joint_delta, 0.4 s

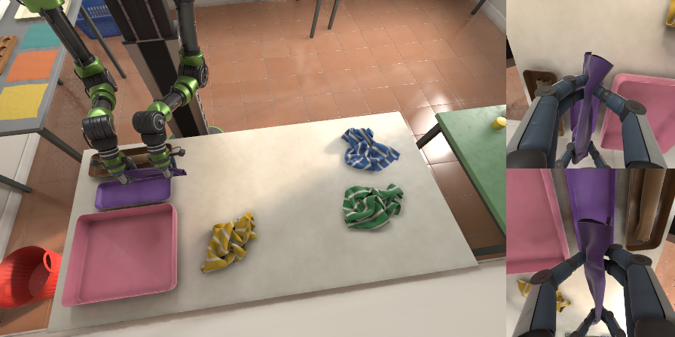R joints -17 6 108 -11 -76 -164, 533 -99 212, -2 0 -100, -100 -1 2, 10, tips 0 -14 144, 12 15 146, -12 12 145. L joints -23 8 104 -14 -78 -158, 532 56 212, -4 0 -100, 100 1 -4, 2, tips 0 8 144, 12 -10 146, -12 -11 146. Torso joints 765. Base. Camera 986 330 1057, -44 5 -90, 14 99 -1

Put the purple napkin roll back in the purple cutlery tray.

R501500501502500498490t500509496i500491497m500495498 L501500500500500500498t500491496i500510496m500510496 B497482501
